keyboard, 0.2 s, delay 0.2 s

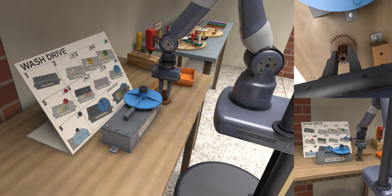R 95 452 806, 1 100 0, -92 0 40, 22. Base. Camera 493, 2 51 86, 100 -4 0

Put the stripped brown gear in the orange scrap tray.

> r10 w1 x22
